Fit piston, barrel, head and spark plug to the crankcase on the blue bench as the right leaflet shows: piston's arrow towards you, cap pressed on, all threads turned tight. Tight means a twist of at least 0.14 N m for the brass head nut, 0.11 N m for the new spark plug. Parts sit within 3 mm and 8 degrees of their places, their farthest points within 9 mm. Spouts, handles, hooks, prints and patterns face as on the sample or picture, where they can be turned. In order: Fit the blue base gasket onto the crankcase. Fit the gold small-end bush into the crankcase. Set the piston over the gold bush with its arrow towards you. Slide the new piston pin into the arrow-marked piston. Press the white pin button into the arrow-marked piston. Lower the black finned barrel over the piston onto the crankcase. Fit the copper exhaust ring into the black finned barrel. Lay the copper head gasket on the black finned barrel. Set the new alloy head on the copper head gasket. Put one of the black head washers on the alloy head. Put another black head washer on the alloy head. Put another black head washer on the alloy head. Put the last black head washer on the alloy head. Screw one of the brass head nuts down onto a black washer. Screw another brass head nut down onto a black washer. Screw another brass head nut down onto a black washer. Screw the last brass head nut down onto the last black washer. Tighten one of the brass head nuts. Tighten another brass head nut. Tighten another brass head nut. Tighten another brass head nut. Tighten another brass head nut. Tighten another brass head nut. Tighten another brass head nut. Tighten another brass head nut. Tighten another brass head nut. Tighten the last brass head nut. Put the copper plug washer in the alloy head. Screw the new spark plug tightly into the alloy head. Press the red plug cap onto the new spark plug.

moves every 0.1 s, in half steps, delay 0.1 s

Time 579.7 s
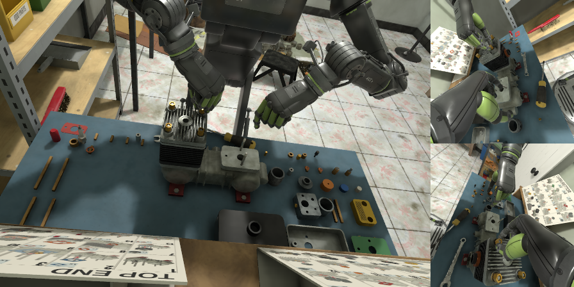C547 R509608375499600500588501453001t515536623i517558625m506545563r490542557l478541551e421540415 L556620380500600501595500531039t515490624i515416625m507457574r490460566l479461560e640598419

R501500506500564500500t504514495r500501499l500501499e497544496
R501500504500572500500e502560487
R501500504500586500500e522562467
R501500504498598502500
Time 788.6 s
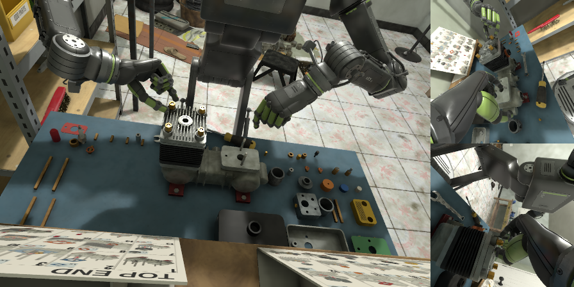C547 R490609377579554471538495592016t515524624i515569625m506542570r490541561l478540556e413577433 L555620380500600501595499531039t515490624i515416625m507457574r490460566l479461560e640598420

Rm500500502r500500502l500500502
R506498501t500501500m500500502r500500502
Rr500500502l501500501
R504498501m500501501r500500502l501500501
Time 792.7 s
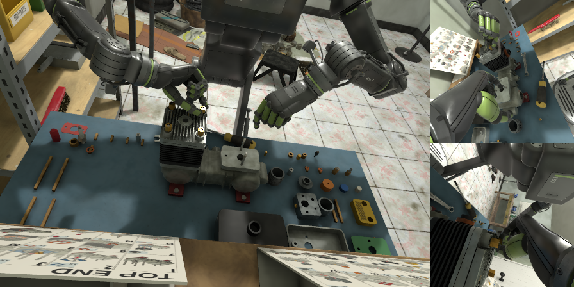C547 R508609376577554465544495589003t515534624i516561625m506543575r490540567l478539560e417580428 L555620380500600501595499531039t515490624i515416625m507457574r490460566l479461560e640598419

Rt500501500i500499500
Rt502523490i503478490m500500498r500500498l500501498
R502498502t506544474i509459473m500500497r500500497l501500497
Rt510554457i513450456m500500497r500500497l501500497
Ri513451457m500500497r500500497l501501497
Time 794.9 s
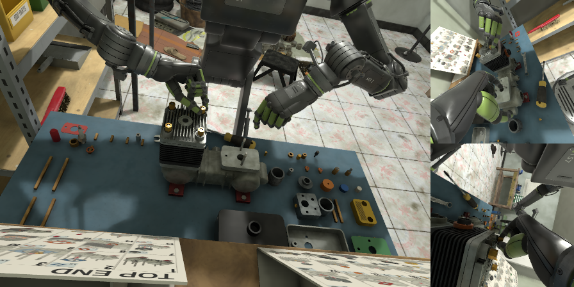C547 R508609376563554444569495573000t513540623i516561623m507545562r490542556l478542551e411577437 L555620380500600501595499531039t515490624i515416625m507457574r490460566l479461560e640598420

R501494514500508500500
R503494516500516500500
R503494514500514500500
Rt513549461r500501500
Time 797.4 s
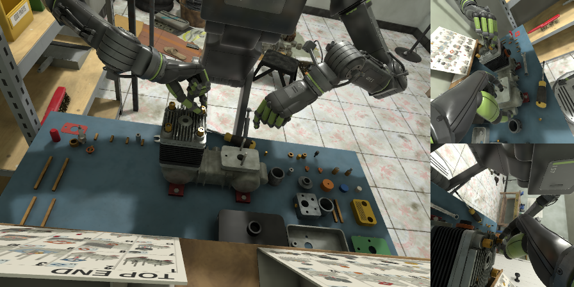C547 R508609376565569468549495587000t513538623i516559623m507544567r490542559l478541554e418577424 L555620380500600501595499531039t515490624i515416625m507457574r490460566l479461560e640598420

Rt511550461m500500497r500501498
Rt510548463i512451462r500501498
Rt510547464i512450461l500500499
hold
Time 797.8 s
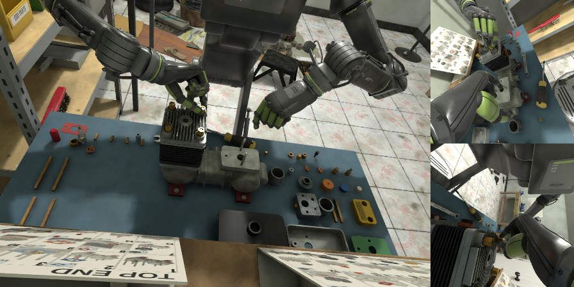C547 R508609375565569467549495587000t513541622i516562623m507544563r490543556l478542551e418577424 L555620380500600501595499531039t515490624i515416625m507457574r490460566l479461560e640598420

hold
R508498509500502500500
R508498511500514500500
R509500513500526500500
R509500513500532500500
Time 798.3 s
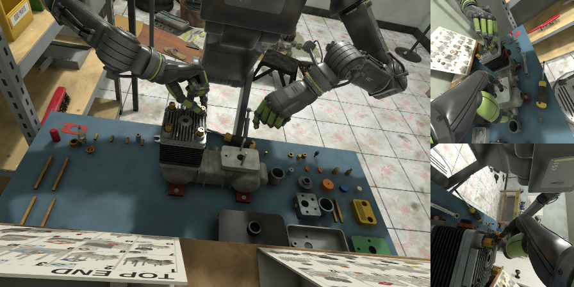C547 R508609375563569464554495584000t513541622i516562623m507544563r490543556l478542551e417577425 L555620380500600501595499531039t515490624i515416625m507457574r490460566l479461560e640598420

R511498512500534500500
R510498510500534500500t511548463i511451463m500501499
R510498508500532500500e484480522
R510498508500520500500i511452465e490486512
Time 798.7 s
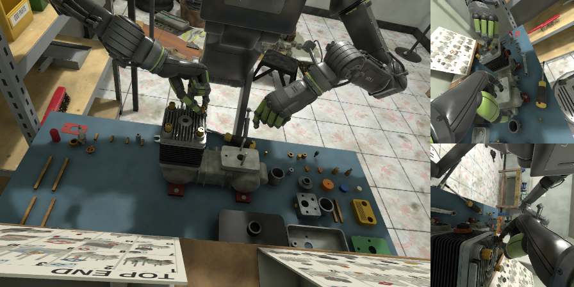C547 R508609376552569450573495568000t511540622i517560621m507545563r490543556l478542551e413575432 L555620380500600501595499531039t515490624i515416625m507457574r490460566l479461560e640598420

hold
R507496505498502500500t514549462i510453466
hold
hold
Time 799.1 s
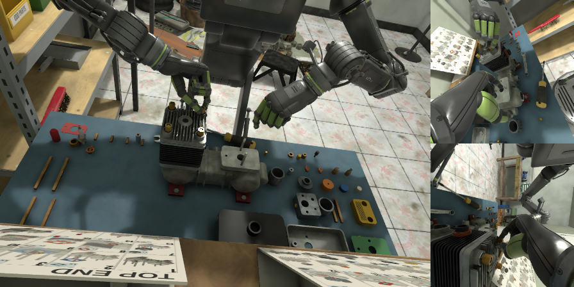C547 R508609376547570446579494561000t510540622i517559621m507545562r490543556l478542551e412573434 L555620380500600501595499531039t515490624i515416625m507457574r490460566l479461560e640598420

R509498504498510500500
R511498504500518500500
R511498504500514500500
Rt515549461i510454467
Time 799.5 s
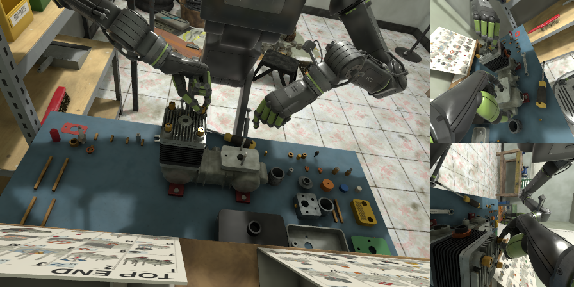C547 R508610376543570442584494555000t509540622i517559621m507545562r490543556l478542551e411572435 L555620381500600501595499531039t515490624i515416625m507457574r490460566l479461560e640598420

hold
hold
R509498502498508500500
R511498502498514500500
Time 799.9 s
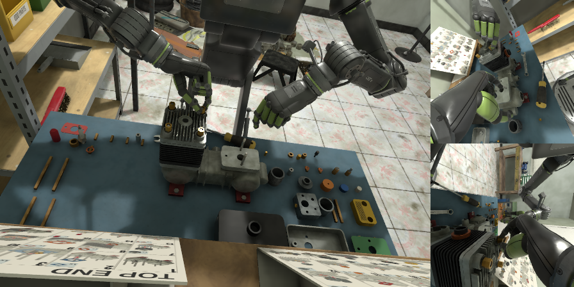C547 R508610376542570442584494553000t509540622i517559621m507545562r490543556l478542551e411572435 L555620380500600501595499531039t515490624i515416625m507457574r490460566l479461560e640598420

R511498502498510500500t516550461
hold
hold
R508498500498508500500t516550460i510455469
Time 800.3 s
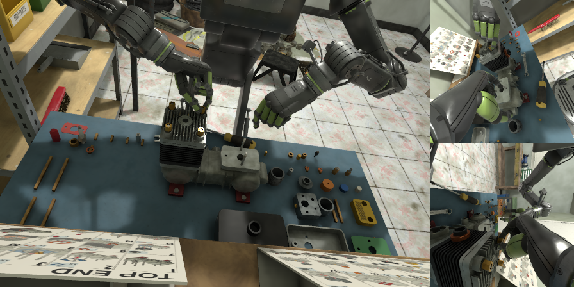C547 R509610376538570439587494548000t510540622i517559621m507545562r490543556l478542551e410571435 L555620381501600501595499531039t515490624i515416625m507457574r490460566l479461560e640598420

R511498502498514500500
R510498500498516502500
R510498500498516500500
hold
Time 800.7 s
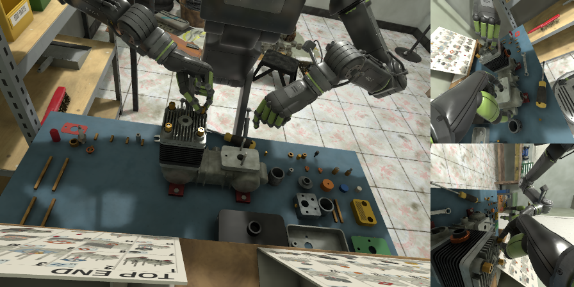C547 R509610376533570437591495541000t509540622i517558621m507545562r490543556l478542551e410571436 L555620381500600501595499531039t515490624i515416625m507457574r490460566l479461560e640598420

R508498500498504500500t517550459
hold
hold
R508498500498508500500
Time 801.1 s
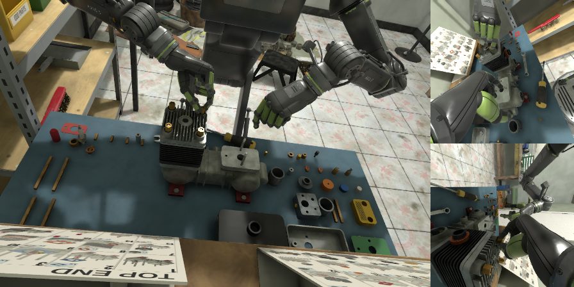C547 R509610376530570435593494537000t509539622i517558621m507545562r490543556l478542551e410571436 L555620380501600501595499531039t515490624i515416625m507457574r490460566l479461560e640598420

R510498500498514500500
R510500500498516500500
R510500500498516500500t518551458i510456470
R508498498498512500500
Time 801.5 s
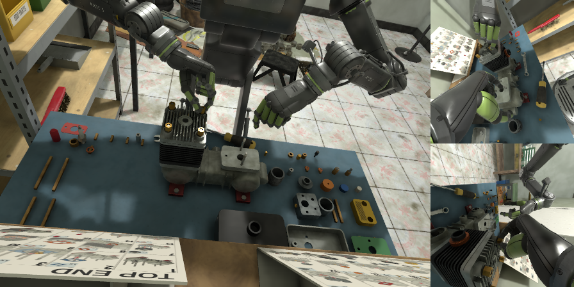C547 R509610376524570432596494528000t509540622i517558621m507545562r490543556l478542551e410572437 L555620381501600501595499531039t515490624i515416625m507457574r490460566l479461560e640598420

R508498498
Re501494494
hold
hold
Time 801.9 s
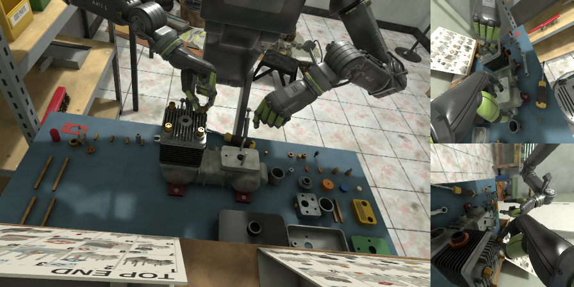C547 R509610376522569431597494525000t509539622i517558621m507545562r490543556l478542551e410571437 L555620381500600501595499531039t515490624i515416625m507457574r490460566l479461560e640598420

R508500498500506502500
R510500498500514502500t519551457i510457471
R510500500498518500500
R510500498498516500500
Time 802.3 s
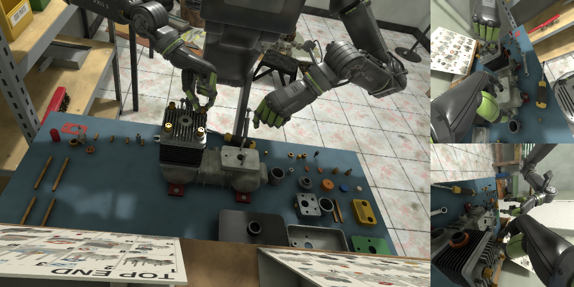C547 R509610376517570431598495519000t510539623i517558620m507545562r490543556l478542551e411573436 L555620381500600501595499531039t515490624i515416625m507457574r490460566l479461560e640598420

R508500498498510500500
hold
hold
hold
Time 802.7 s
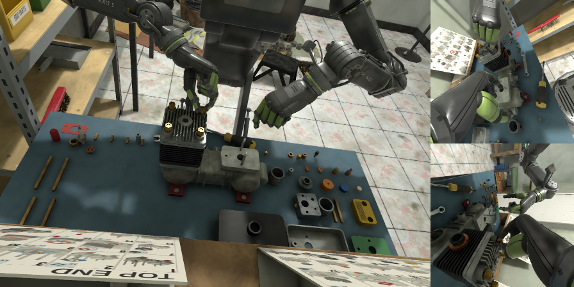C547 R509610376513569429599495513000t510539623i517558621m507545562r490543556l478542551e411574436 L555620381500600501595499531039t515490624i515416625m507457574r490460566l479461560e640598420

R507500496500502500500t516545470i507466482
Rt506517494i502487496
Rt500499500i500501500
Rt500499499i499505500
Rt500499499i499506501
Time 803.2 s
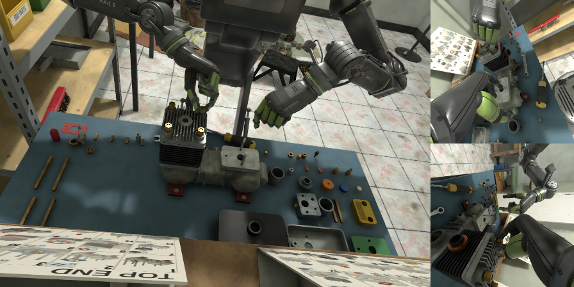C547 R509610376513569429599494513002t510535624i517558621m507545562r490543556l478542551e411575436 L555620381500600501595499531039t515490624i515416625m507457574r490460566l479461560e640598420

Rt501499499
Ri501500500
R499496506500498500500i501496500
R497498507500484502500i500494499
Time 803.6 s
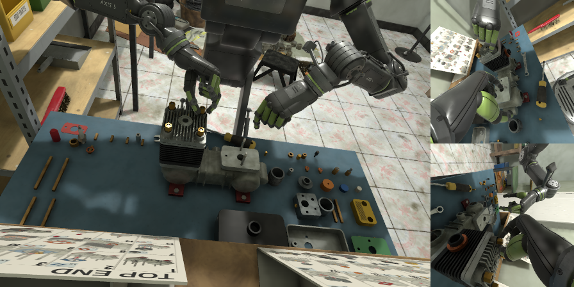C547 R510610375513569429599494513005t510534623i517562621m507545562r490543556l478542551e411575436 L555620380500600501595499531039t515490624i515416625m507457574r490460566l479461560e640598419

R497498505500468502500i500494499
R494498501500462500500t501494501i499500501m500499503r500499503l501499502
R493498497500462500500t502493501i499504502m500499505r500498504l501498504
R494498499500460500500t502494501i499505502m500499505r500498504e503508495
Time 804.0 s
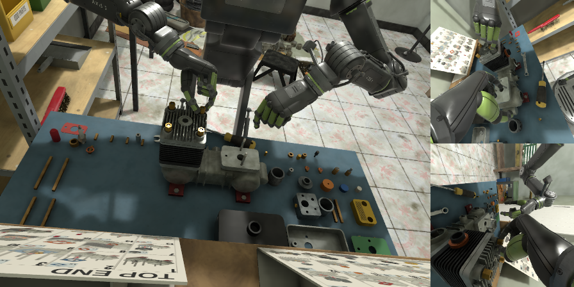C547 R509610376528570434593495535006t511530623i517558622m507545564r490543558l478541552e410568435 L555620380500600501595499531039t515490624i515416625m507457574r490460566l479461560e640598419

R496498499500456500500t502497501i499504502m500499505r500499504l500499504
R498498498500450498500t502499501i499504502m500499505r500499504
R498498498500444498500i499503502r500499504l501500503
R500496498500442500500t502500500i499503501m499500503l501500502
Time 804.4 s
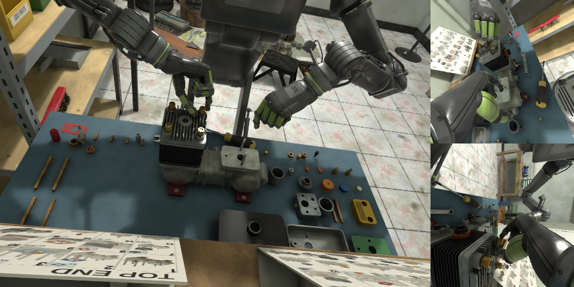C547 R509609376550569448575495565013t512526624i516565625m507543571r490541563l478539557e413573431 L555620381500600501595499531039t515490624i515416625m507457574r490460566l479461560e640598419

R499496496500440500500t502500500r500500502
R499498496500440500500i500501500m500500502l500500501
R499498496500442500500t501500500
R499498496498442502500
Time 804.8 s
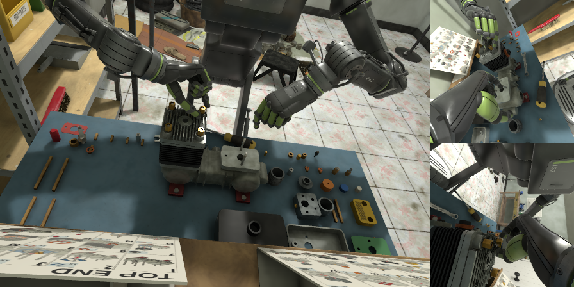C547 R508609376568568475540494592014t514526624i515567625m506543574r490540566l479539559e422578419 L555620380500600501595499531039t515490624i515416625m507457574r490460566l479461560e640598419

R501498496498442502500e556498432
R501498494500442502500
R501498496500450502500e555484440
R502498500498472502500
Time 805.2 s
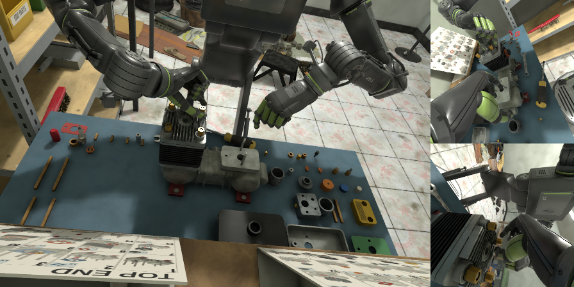C547 R508608376573568502502495600014t515526624i515567625m507543574r490540566l479539559e431577408 L555620380500600501595499531039t515490624i515416625m507457574r490460566l479461560e640598419

R500498502498492502500
hold
hold
hold
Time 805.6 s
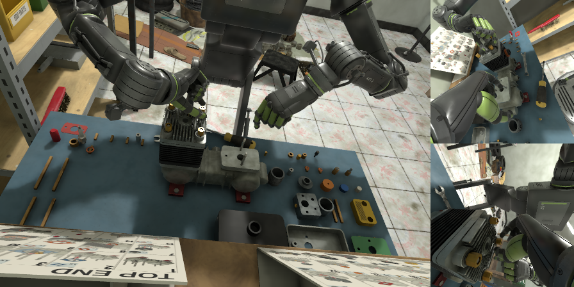C547 R508608376572569511490495599014t515526624i515567625m507543574r490540566l479539559e435576404 L555620381500600501595499531039t515490624i515416625m507457574r490460566l479461560e640598420

R500504500501502484500t501502500i500498500
R498506500502502469500t500505500i500495500
R496504501502502477500
R498500502500500492500t500504500i500495500
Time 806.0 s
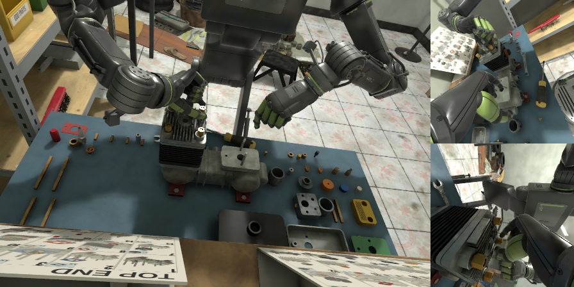C547 R508609375579560511490495599011t515528624i515565625m507543574r490540566l478539559e434579406 L556620380500600501595499531039t515490624i515416625m507457574r490460566l479461560e640598420

Rt501504500i500495500
Rt501504500i501495500
R500498502t501504500i501494500
Rt500504500i500494500
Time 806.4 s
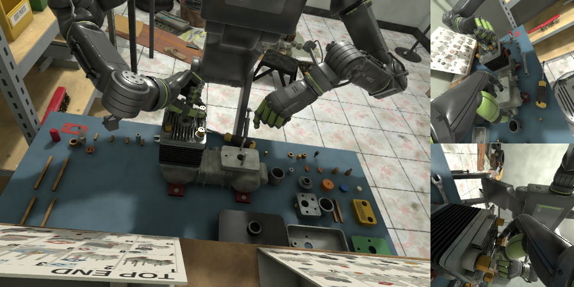C547 R508609375582557511490495599003t515534624i516559626m507543574r490540566l478539559e434579407 L555620380500600501595499531039t515490624i515416625m507457574r490460566l479461560e640598420

Rt500504500i500494500
Rt500504500
Rt500505500i500498499
Rt501510497i503485495
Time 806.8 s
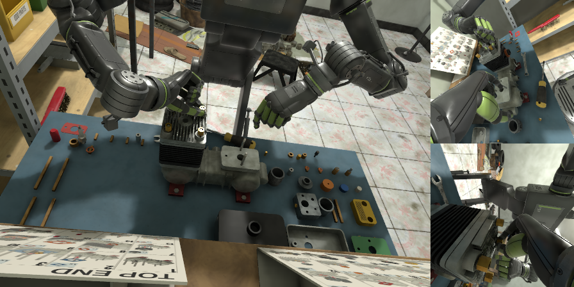C547 R508609375581557511490495599000t515537625i516556627m507543574r490540566l479539559e434579407 L555620380500600501595499531039t515490624i515416625m507457574r490460566l479461560e640598420

Rt504533483i508462479m500500497r500500498l500500498
Rt509550464i513448458r500500497
R504500499t512554455i514447449m500500497l501500497
Rt513555455i515446449m500500497r500500497
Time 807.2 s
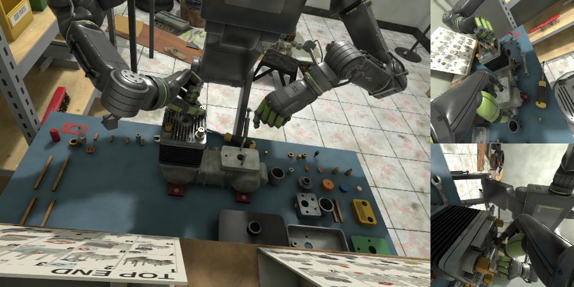C547 R508609375581557511490495599000t513539624i517553626m507543572r490540563l478539557e434579407 L555620381500600501595499531039t515490624i515416625m507457574r490460566l479461560e640598420

Rt513551458i516444447m500500497r500500497l501501498
Rt512547462i517440445m500500497l500500498
Rt510544464i518438442m500500497r500500497l500500498
R500498508
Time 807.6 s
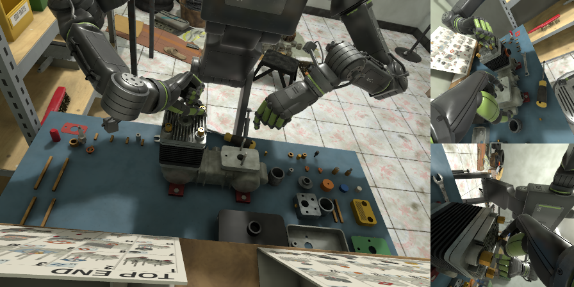C547 R508609374582557511490495599000t515545621i515560627m507544568r491540560l479540555e434579406 L556620380500600501595499531039t515490624i515416625m507457574r490460566l479461560e640598420

R500498500i518438442m500500497r500501497l500501498
R501498496
R502498498t509543466i518436441m500500497r499501498l500501498
hold
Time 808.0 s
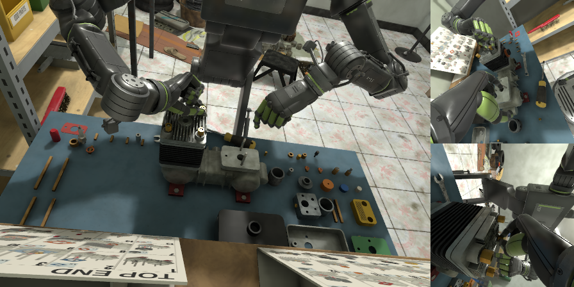C547 R508609373581557512489495599000t515548621i515563627m507544565r491541557l479541552e436579405 L556620381500600501595499531039t515490624i515416625m507457574r490460566l479461560e640598420

Rt510540468i519433441m500501499r499501499l500501499
hold
Rt505527484i512445468r500501500
Rt500505498i504475493m500499500r500499500l500499500
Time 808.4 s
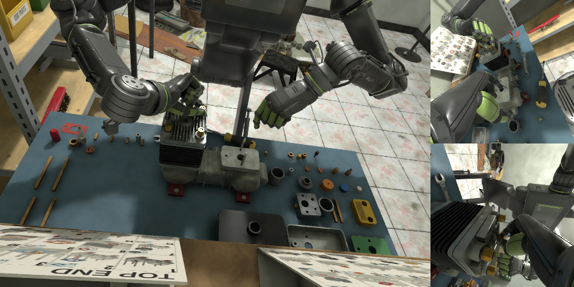C547 R508609373581557512489495599000t515548621i515565627m507545563r490542556l478542551e436579405 L555620380500600501595499531039t515490624i515416625m507457574r490460566l479461560e640598420

Rt500499500i500501500
Rt500499499i499505500
Rt500496499i499506499m500500502r500500502l501500501
Rt501491501i500501498r500500504l501498503
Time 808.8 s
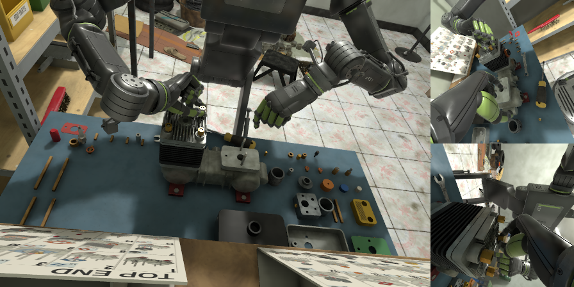C547 R508609373581557511490495599000t514543622i515568628m507544563r490541556l478541551e436579405 L555620381500600501595499531039t515490624i515416625m507457574r490460566l479461560e640598420

Rt501489502i501497497m499500506r500501505l501499505
Ri501495498r500499505
Rt500496501i500495498m500500503r500499504l500500502
Ri500496500m500500505r500499504l500499503
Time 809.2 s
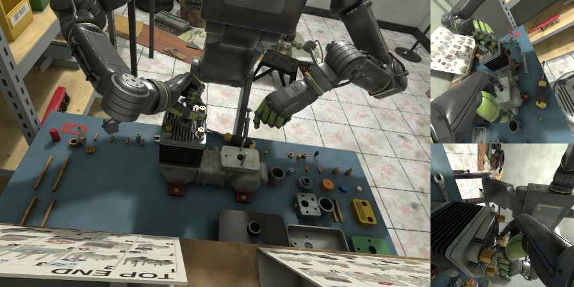C547 R508609373581557511490495599008t515532624i515565625m506543569r490540563l479540556e436579405 L555620381500600501595499531039t515490624i515416625m507457574r490460566l479461560e640598420

Rt500499501i500497501
Rl500500502
R502498502500500502500m500500501
R503498504499500506500i500497500
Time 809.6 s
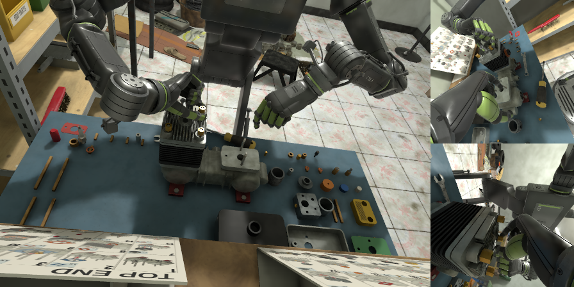C547 R508609373581557511490495599008t515531624i515564626m506544574r490540566l478539559e436579405 L555620380500600501595499531039t515490624i515416625m507457574r490460566l479461560e640598420

R504496507498500513500
R502496508499502515500
R502496508499502515500i500499499
R502494508499500515500
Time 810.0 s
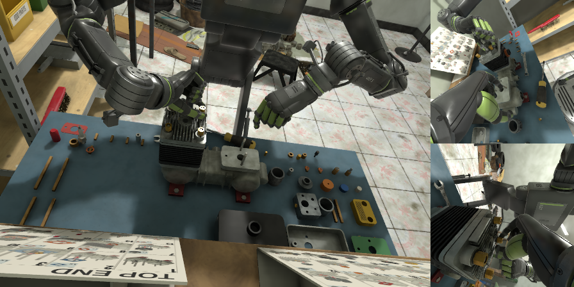C547 R508609374576564510491495599008t515531625i515563626m507544574r490540566l478539559e435578405 L555620380500600501595499531039t515490624i515416625m507457574r490460566l479461560e640598420

R502494508498500511500
R501496506499500506500
hold
hold
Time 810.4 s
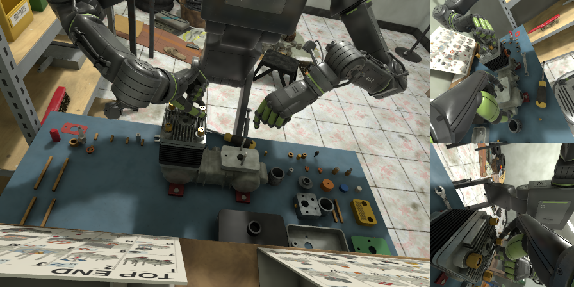C547 R508609375572569510491495600008t515530625i515563625m506544574r490540566l478539559e435576405 L555620380500600501595499531039t515490624i515416625m507457574r490460566l479461560e640598420

Rt500499500i500502500
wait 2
R500486502t500499500
R500472502
R500464502e497480494
R500466502
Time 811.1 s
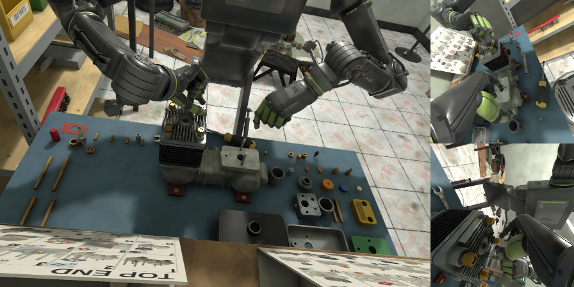C547 R508606375572569510491495600009t515529625i515564625m506544574r490540566l478539559e435575404 L555620380500600501595499531039t515490624i515416625m507457574r490460566l479461560e640598420

R500476502
hold
R500496502
hold
